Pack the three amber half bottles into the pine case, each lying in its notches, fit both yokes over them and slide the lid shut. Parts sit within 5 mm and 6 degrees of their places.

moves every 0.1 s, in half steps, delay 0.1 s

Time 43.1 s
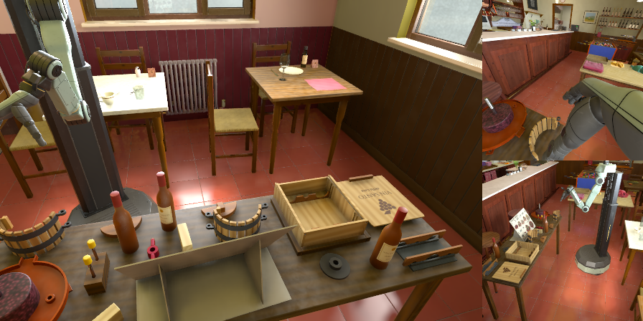C535 R331620436517587454406500465115t519487648i527625649m505626650r484626645e327637529

hold
B500500502
B501500506
B502500511
B504500517
B505500522
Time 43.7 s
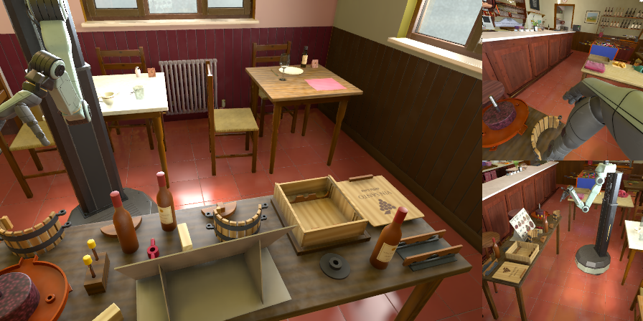C535 R335620436519587455407500462115t519487648i527625649m505626650r484626645e328637529

R503500500 B505500528
B506500533
B507500537
B508500542
B509500546
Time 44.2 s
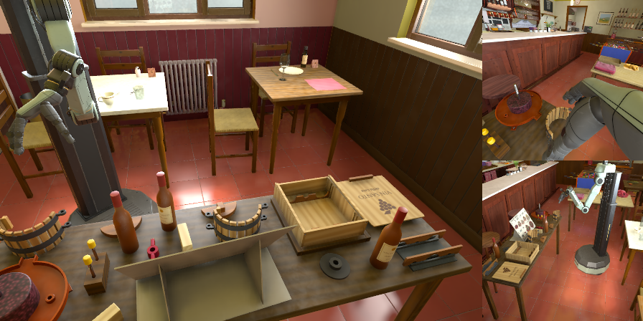C535 R354620439524587457413500451115t519487648i527625649m505626650r484626645e336637530

B510500550
R503500501 B511501554
B511501558
B512501559
B512501561
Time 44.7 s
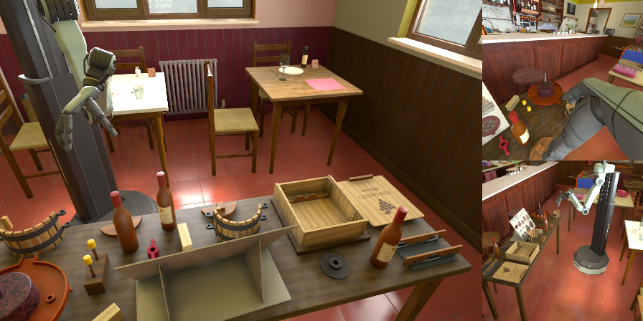C535 R386620449532587463425500434115t519487648i527625649m505626650r484626645e348637534

B513501564
B513501566
B513501567
B513501568
B514501568
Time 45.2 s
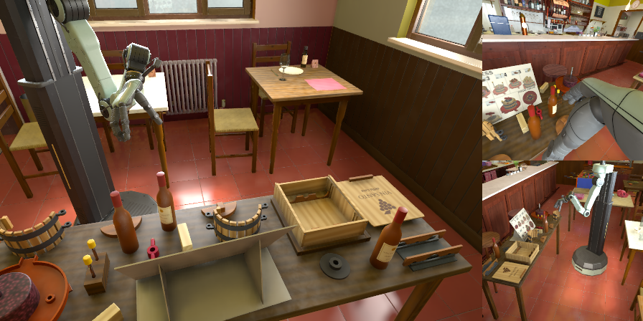C535 R421620470540587473444500417115t519487648i527625649m505626650r484626645e363637542

B514501568
B513501567
B513501566
B513501565
B512501563
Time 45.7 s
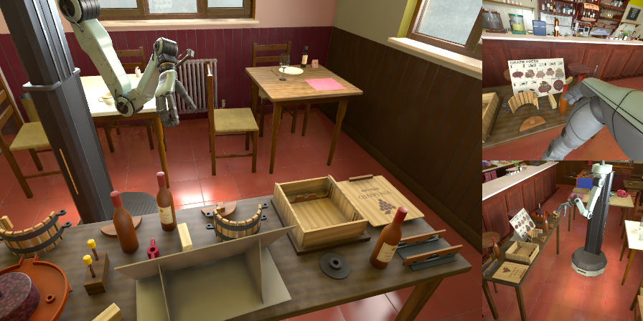C535 R450620500546587484467500406115t519487648i527625649m505626650r484626645e375637554

B512501560
B511501558
B511501555
B510501551
B509501547
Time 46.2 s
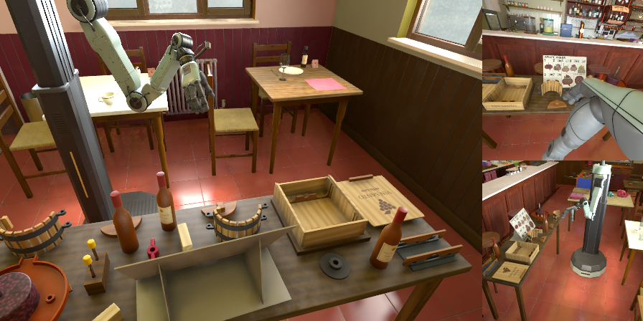C535 R468620531548587495490500401115t519487648i527625649m505626650r484626645e383637568

B508501543
B508501539
R498500499 B507501534
B506501529
R499500497 B505501524
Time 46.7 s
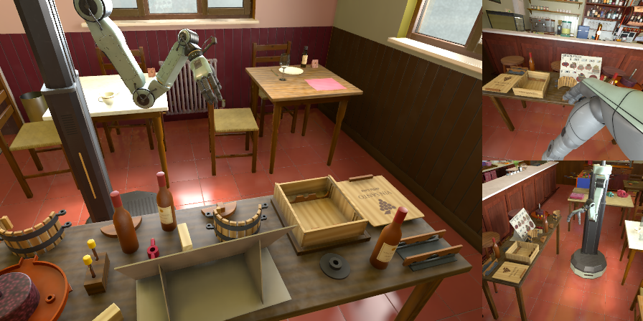C535 R476620554549587502505500400115t519487648i527625649m505626650r484626645e386637578

B503501519
B502500514
B501500509
B501500503
B504500497
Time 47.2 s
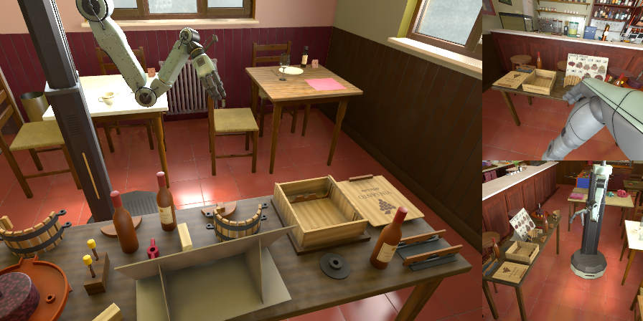C535 R478620562549587505510500401115t519487648i527625649m505626650r484626645e387637582

B511500489
B518500480
R504502500 B524500471
R505502499 B531499463
B537499457
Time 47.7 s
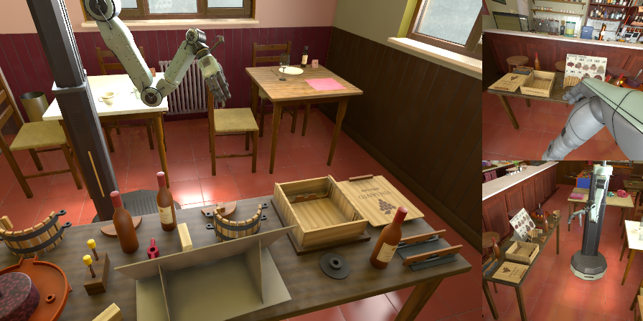C535 R486620558549587502505500400115t519487648i527625649m505626650r484626645e394637583

B543498452
B547498446
R503502499 B551497443
B556497439
B559496436
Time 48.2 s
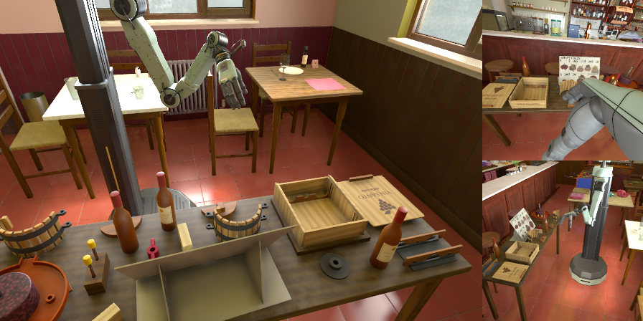C535 R505620538548587493485500401115t519487648i527625649m505626650r484626645e419637580

B561496434
B562495434
B562495434
R498500498 B562495435
B562496437
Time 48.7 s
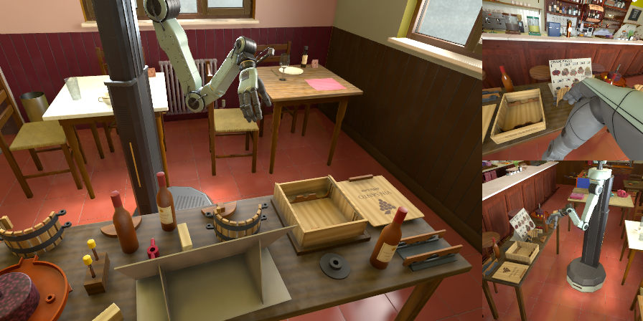C535 R524620507545587481461500408115t519487648i527625649m505626650r484626645e451637570

B560496439
B557496441
B554496445
B550497450
R498498500 B545497456
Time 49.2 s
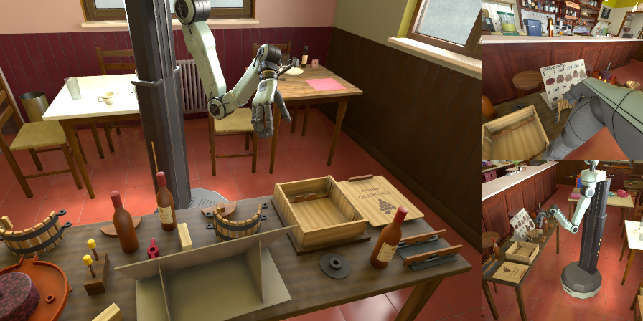C535 R534620475539587471440500420115t519487648i527625649m505626650r484626645e479637553

B539497460
R499498502 B533498466
B528498474
B521498480
B514499487
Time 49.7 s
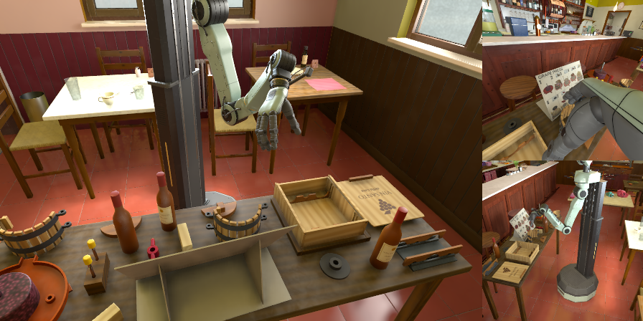C535 R537620454535587466429500429115t519487648i527625649m505626650r484626645e494637538

R499498503 B507499494
R499498504
hold
R498500501
hold
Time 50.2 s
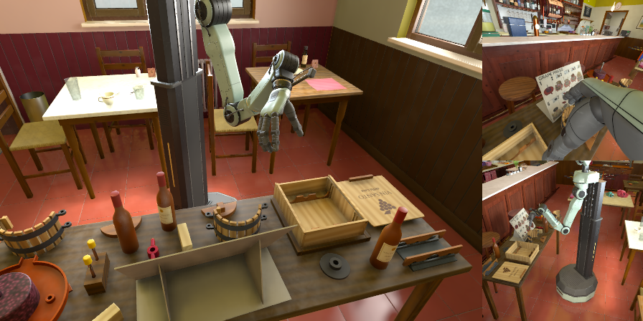C535 R538620453534587465429500430115t519487648i527625649m505626650r484626645e497637536

hold
hold
hold
E498500
E481500
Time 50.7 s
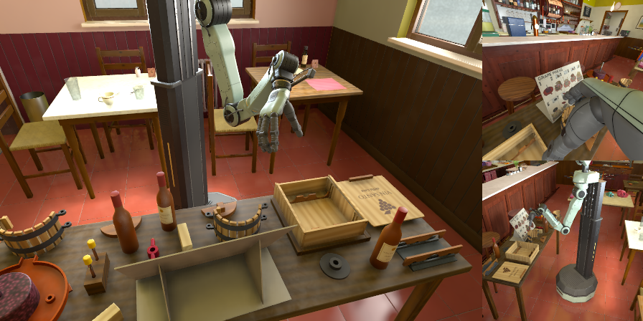C535 R537620452534587465428500430115t519487648i527625649m505626650r484626645e497637536

E452501
E419502
E397503
E393503
E410502
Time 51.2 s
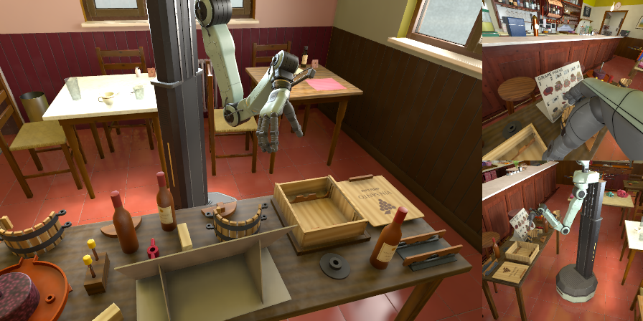C535 R537620452534587465428500430115t519487648i527625649m505626650r484626645e497637536

E442501
hold
hold
hold
hold
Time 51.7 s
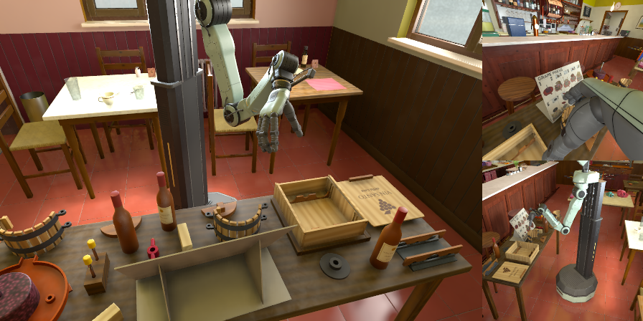C535 R537620452534587465428500430115t519487648i527625649m505626650r484626645e497637536

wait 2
R496508492t500501500i500499500m500499500r500499500
R489522480t500504501i500495501m500495500r500495500
R479540463t500508501i500492501m500492500r500492500
R470556449501498498500t500510501i500491500m500490500r500490500
R456572440501498496500t500511500i500490500m500489500r500490500
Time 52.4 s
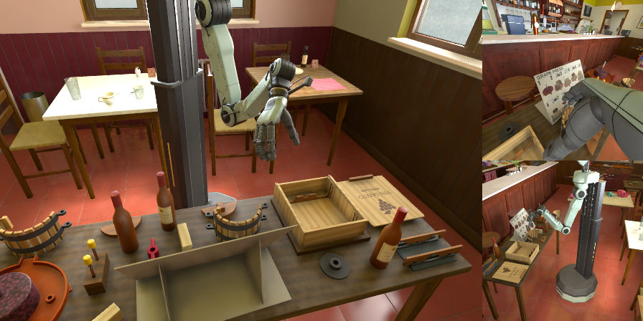C535 R534627446534588466429500430106t520493649i527618650m505619650r484620645e494638536

R446584438500500493500t500511500i500490500m500489500r500489500
R433586446498500489500t500501500i500499500m500499500r500494500
R422582458495500487500t500510501i500493500m500496500r500494500
R410572476491500484500t500502500i500499500m500498500r500499500
R398562492488498482500t500503500i500496500m500495500r500497500
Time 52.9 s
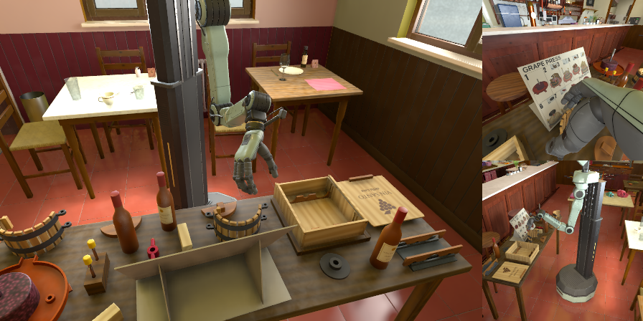C535 R517649432543584466430507429083t520506649i527607650m505609650r484607645e481641543

R396548513487500481500t500498499i500500499m500499500
R398534527485500482500t500512500i500491500m500496500
R406526537486500485500t500500499i500499500m500498500
R411522543486502488500t500499500
R415520548487504491500
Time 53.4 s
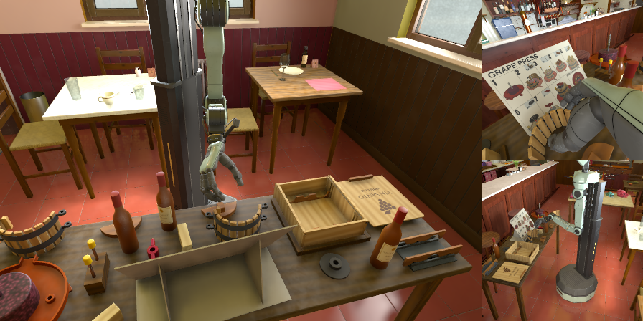C535 R490659437557571458433510426073t520511649i527602650m505605650r484605645e471643566

R420520551487506491500
R427520552487508491500
R428524550488510489500
R431526547488510489500
R431528542487512491500
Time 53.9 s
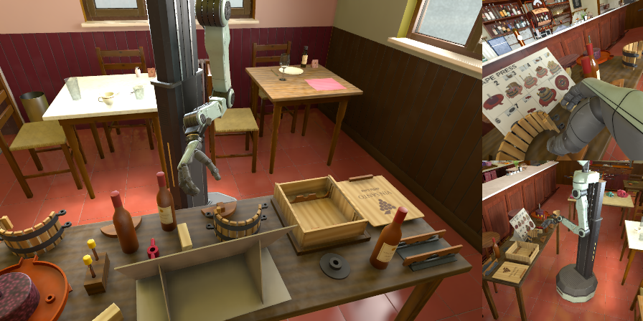C535 R469665451560559446429508430078t520507649i527604650m505605650r484605645e479639586

R428532537487514491500
R423532529485516490500
R419532519482516490500
R407532503478518490500
R402524487478516490500
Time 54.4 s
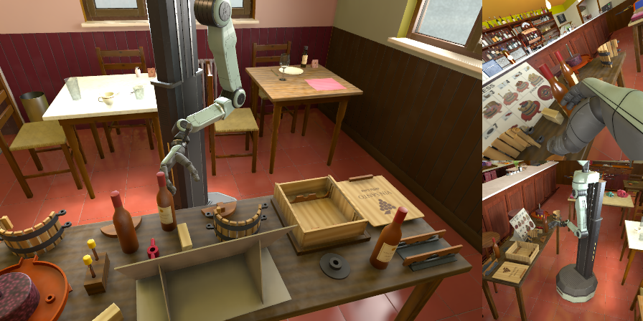C535 R447673458557543430421505439078t520507649i527604650m505605650r484605645e491638585

R407514476480514493500
R424506476483510496500
R451502483490506498500
R475500490496504499500
hold
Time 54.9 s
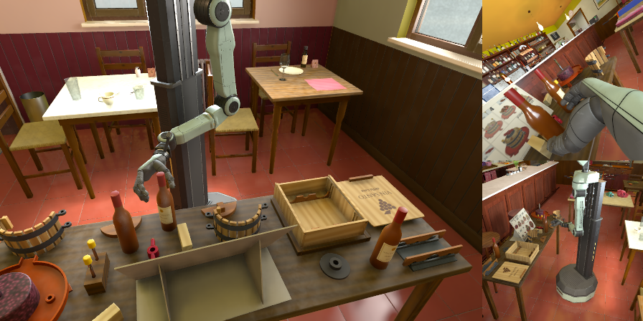C535 R426675452552528419416500446078t520507649i527604650m505605650r484605645e484642571

hold
R501500498500500500500
R500500500
hold
R502500497t500503500i500498500m500498500r500498500
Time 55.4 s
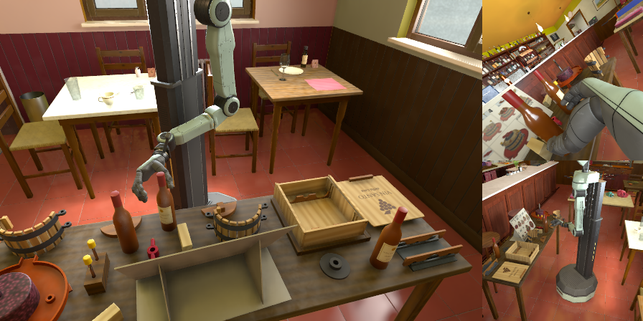C535 R425675452551528419415500447078t520507649i527604650m505605650r484605645e484642571

R506504492t500505500i500497500
R510510482t500501500i500499500m500499500r500499500
R516518470t500502500i500499500m500499500r500499500
R522522462t500499500
R525522457
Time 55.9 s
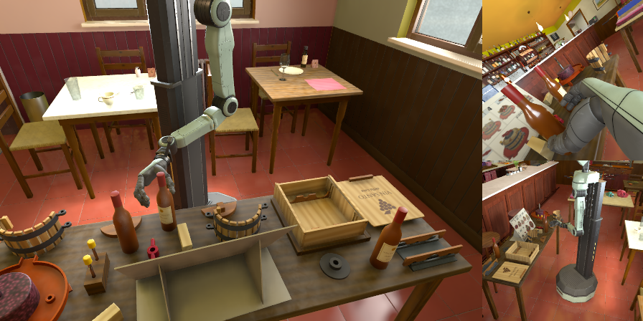C535 R429678447551528419415500447073t520510649i527602650m505603650r484603645e482642570

R524522458
R521520466
R518514471t500503500i500497500m500497500r500497500
R516510477i500498500m500499500
R511506484t500512500i500493500m500496500
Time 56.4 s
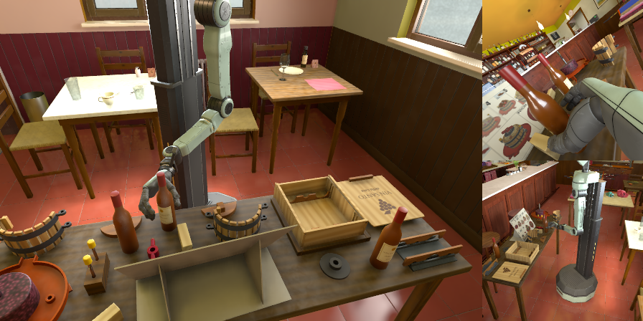C535 R435683437551528419415500447071t520511649i527601650m505601650r484602645e477643567

R505502489t500501500i500499500m500498500
Rt500506500i500496500m500497500
Rt500496500i500502500m499500500
Rt500499500i500499500m500499500r500499500
Rt500499500i500496500m500495500r500495500
Rt500499500
Ri500495500m500495500r500495500
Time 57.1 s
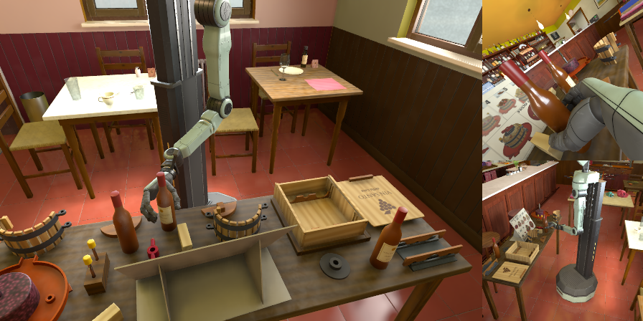C535 R436684435551528419415500447062t520515649i527596650m505597650r484599645e476643566

Ri500495500m500495500r500495500
Ri500495500m500495500r500495500
Ri500495500m500495500r500495500
Ri500495500m500495500r500495500
Ri500495500m500495500r500495500
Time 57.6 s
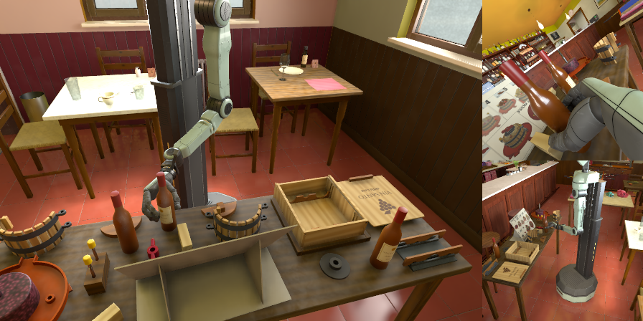C535 R436684435551528419415500447055t520514649i527588650m505589650r484591646e476643566

Rt500504500i500498500m500499500r500494500
Rt501516498i500494498m500497498r500494500
Rt502530494i500487496m500494497
Rt503540490i500480494m500490496r500494498
R500500500r500493498
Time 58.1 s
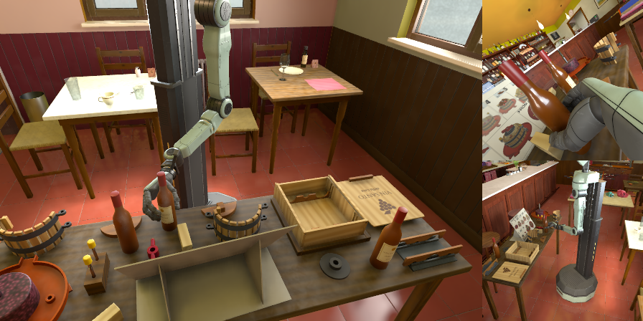C535 R436684435551528419415500447048t520518649i527584649m505586649r484585646e476643566

Rt502540490i499476494m501487497
hold
hold
R500494500i500478493
R500484500
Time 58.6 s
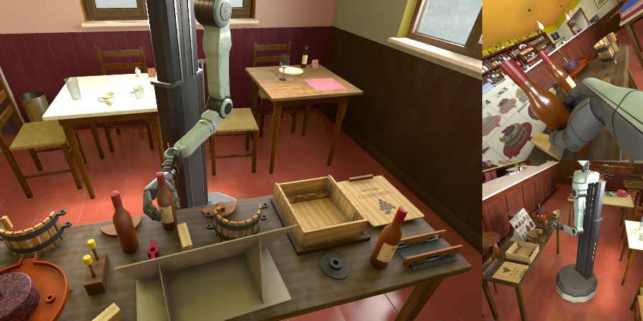C535 R436684435551528419415500447046t520518649i527583650m505584650r484583645e476643566

R500464500
R506448502
R521438508503496500500
R540436513507492500500
R557444516512488501500
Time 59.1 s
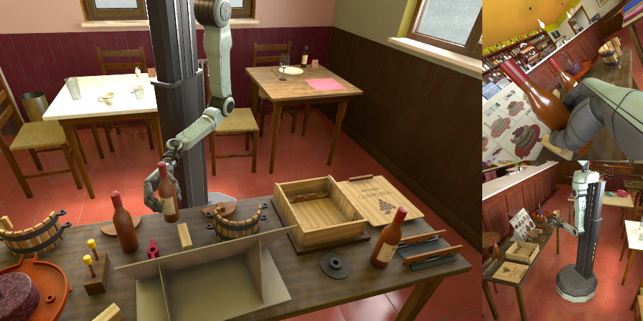C535 R439672436553530420416501445046t520518649i527583650m505584650r484584645e478642570

R574454520514484500500
R582462518517484500500
R586472514522486500500
R591478510523486502500
R597482504524486500500
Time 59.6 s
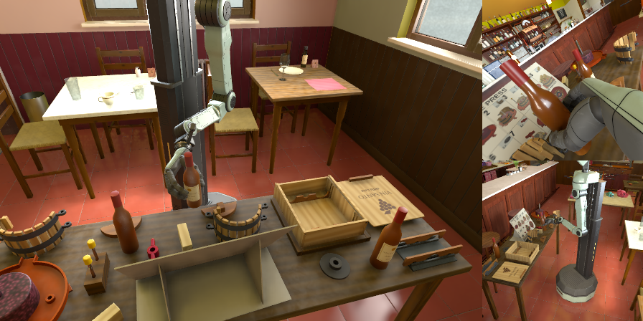C535 R462663441562543434424511436046t520518649i527583650m505584650r484584645e480641580

R603486499524488500500
R604490495523488502500
R602492493523490502500
R601490495523492502500
R603488496520492502500t501541489
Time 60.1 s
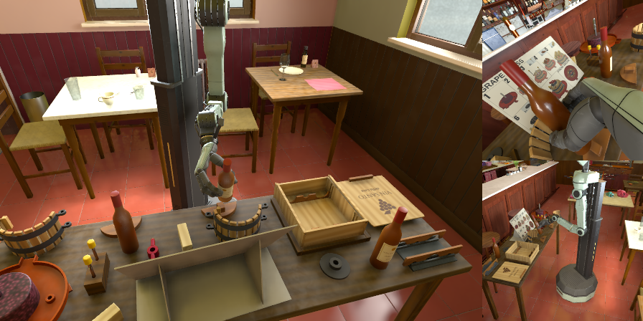C535 R490661441566558453430525433046t520518649i527583650m505584650r484584645e472642577

R604486497519492504500
R607486504519494504500
R612484508519496504500
R617484514521496505500
R621484516521498505500
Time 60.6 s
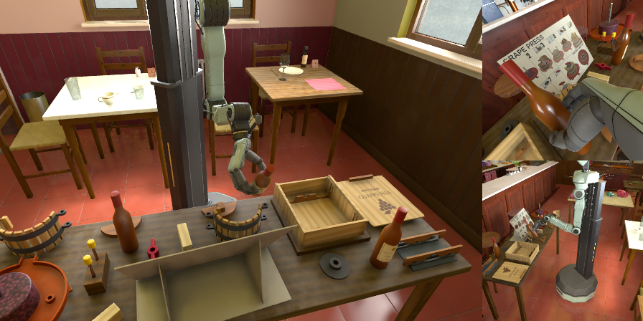C535 R521658443565569467431534436046t519518649i527583650m505584650r484584645e472643560

R623488520523498506500
R622494522523498506500
R622500522523500506500
R622504522523500506500
R620508523521500508500
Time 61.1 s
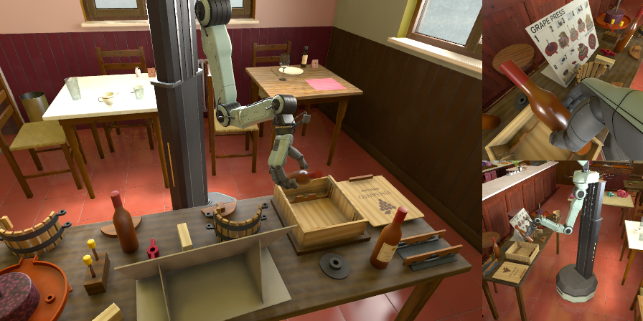C535 R555658449560578482428542445046t520518649i527583650m505584650r484584645e488640541

R618512524520500509500
R605510525517500507500
R587508522513500506500
R557504516508500506500
R532500510506500502500
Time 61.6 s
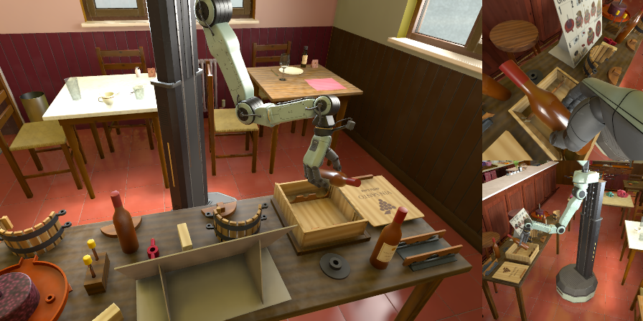C535 R583662456553585494424544453046t520518649i527583650m505584650r484584645e510630529

R511496505
hold
hold
hold
R499502502502500501500
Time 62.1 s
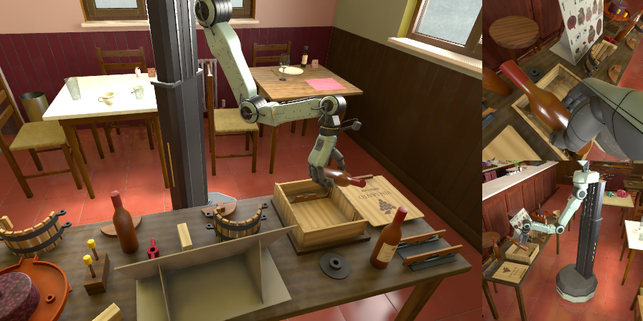C535 R586662457552585496424545454046t520518649i527583650m505585650r484584645e514628528

R500510503505500503500
R501522506508502506500
R500530510513502509500
R500540514515500513500
R501546513517502514500
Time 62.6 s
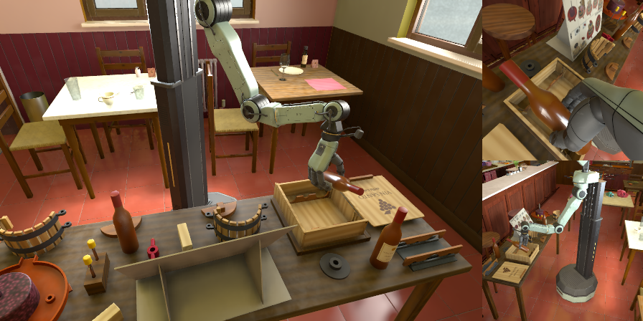C535 R586669459547588502420544458046t520518649i527583650m505584650r484584645e516627526

R502548511520502514500
R500546510521502512500
R500542507519502511500
R501538506520500509500
R500536503521500508500
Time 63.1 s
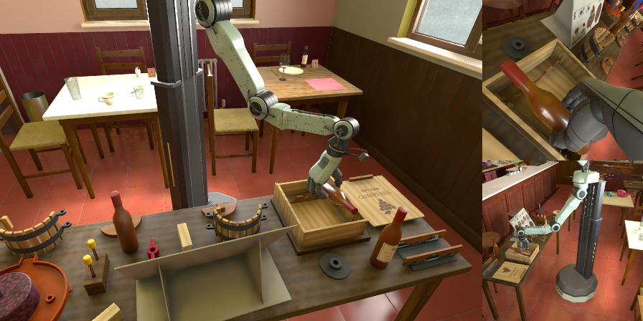C535 R586683463536591519415540467046t520518649i527583650m505584650r484584645e522620520

R502534501520500507500
R502530501517500504500
R502526501515500503500
R502522501510500502500
R502516501506500502500
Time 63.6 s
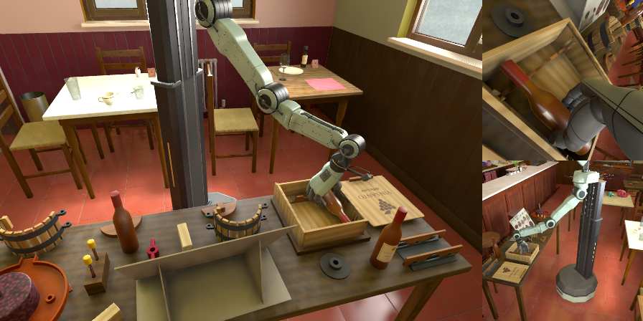C535 R587693464531588535412541475046t520518649i527583650m506584650r484584645e530608511

R502510501
R503506500
R500506500498500499500
R500506500
hold
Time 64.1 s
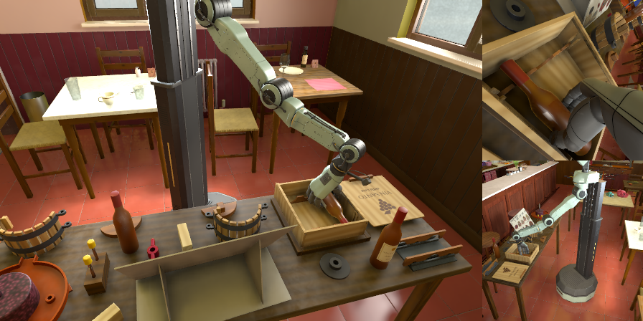C535 R588695464531588536412542475046t520518649i527583650m506584650r484583645e533603508

R499504502t500541489m500489497r501493498
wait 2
R499504502t500521496i500489497m500494498r500497499
Rt501500500i500499500m501500500r499500500
R500502503t500499500i500501500m500501500r500501500
hold
Rt500499500i500501500m500501500r500502500
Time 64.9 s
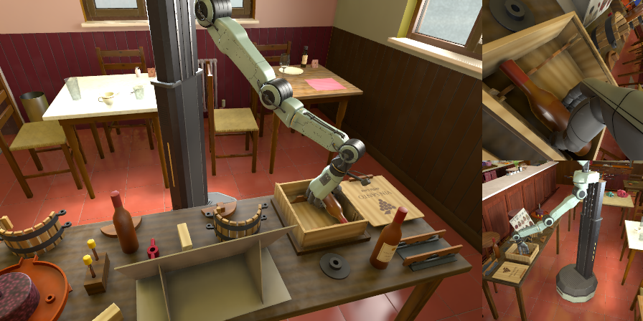C535 R587695464532588536413542476048t520517649i527584650m505585650r483584645e533603508

Rt500498500i500501500m500501500r500502500
R498496503t500494500i500506500m500505500r500505500
R496490502t500495500i500509500m500508500r500509500
R493476500497498500500t498496500i500507500
R488460496496498499500t497498500
R484458499492500497500
